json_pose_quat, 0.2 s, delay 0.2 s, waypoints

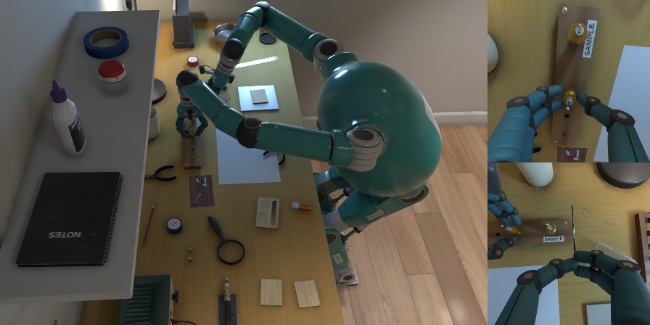R 537 -202 95, 37 0 -93, -2 -100 -1, 0, tips 0 4 134, 12 15 135, -12 14 135. L 607 -81 47, 0 -1 -100, -100 -3 0, 20, tips 0 21 145, 12 -18 147, -12 -14 146. Base. Camera 541 1232 1294, -6 -68 -73, -100 8 1
{"right": {"position": [0.537, -0.202, 0.095], "rotation": [0.001, -0.982, 0.011, -0.191], "gripper": 0.000, "thumb": [0.000, 0.004, 0.134], "index": [0.012, 0.015, 0.135], "middle": [-0.012, 0.014, 0.135]}, "left": {"position": [0.607, -0.081, 0.047], "rotation": [0.003, 0.719, -0.695, 0.003], "gripper": 0.020, "thumb": [0.000, 0.021, 0.145], "index": [0.012, -0.018, 0.147], "middle": [-0.012, -0.014, 0.146]}, "base": [0.000, 0.000, 0.000]}

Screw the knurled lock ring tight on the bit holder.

{"right": {"position": [0.537, -0.201, 0.095], "rotation": [0.002, -0.982, 0.014, -0.191], "thumb": [0.000, 0.021, 0.120], "index": [0.012, 0.000, 0.127], "middle": [-0.012, -0.001, 0.126]}, "left": {"position": [0.607, -0.079, 0.046], "rotation": [0.001, 0.949, -0.316, 0.003], "gripper": 0.019, "thumb": [0.000, 0.020, 0.145]}}
